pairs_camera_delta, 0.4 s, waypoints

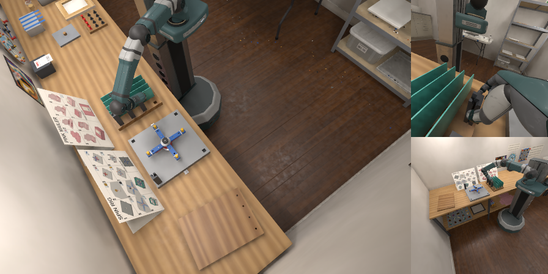R -383 -209 1425, -19 5 98, 81 -55 18, 25, tips 15 19 125, 15 75 126, 6 43 74. Base. Camera 2100, -8 -42 -90

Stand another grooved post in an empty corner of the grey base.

position x=+0 y=+1 z=+2 rotation rx=-0.1 ry=+0.0 rz=+0.0 grip=-13 thumb thumb_x=+0 thumb_y=+8 thumb_z=+0 index index_x=+0 index_y=-10 index_z=+0 middle middle_x=+0 middle_y=+0 middle_z=+0 | base forward=+0 left=+0 turn_left=+0.0
